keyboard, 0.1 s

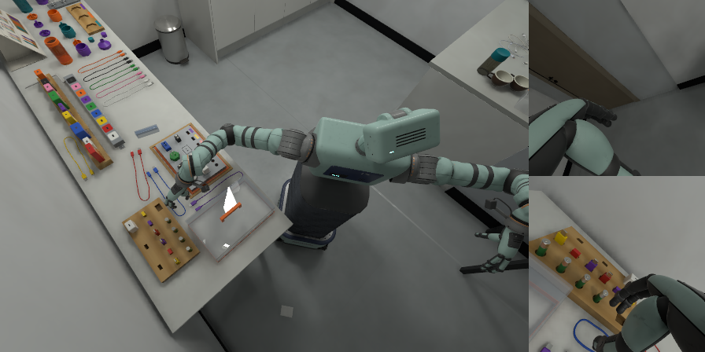R -273 903 321, 0 100 -1, -82 -1 -57, 40, tips 13 13 104, 20 66 105, 5 66 105. L 698 713 115, 0 100 0, 18 0 98, 81, tips 13 10 103, 18 -89 104, 3 -90 105. Base. Camera 1019, 5 90 44, 100 -6 0

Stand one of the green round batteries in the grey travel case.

R> d7 f3 s28
